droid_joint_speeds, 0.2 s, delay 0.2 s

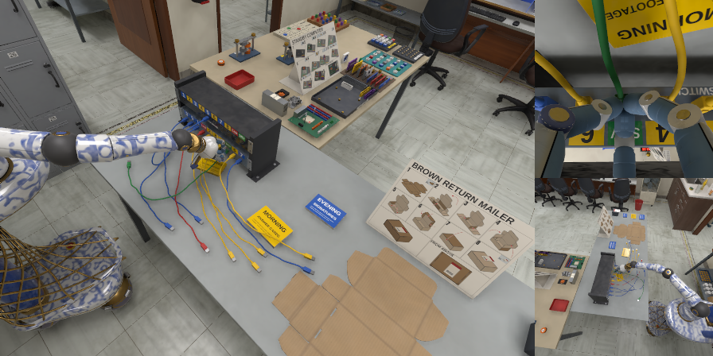R joints 58 87 65 49 -52 30 -85, 738 -366 88, 71 1 -71, 35 87 36, 0, tips 0 -10 146, 10 2 146, -3 2 145. Torso joints 587. Base. Camera 198 -1026 944, 51 39 -77, 68 -73 8

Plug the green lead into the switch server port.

[-0.05, 0.01, 0.02, -0.07, 0.01, 0.03, -0.02, 1.00, 0.000, 0.000, 0.000, 0.000, 0.000, 0.000, 0.000, 0.000, 0.000, 0.000, 0.001, -0.001, 0.00]
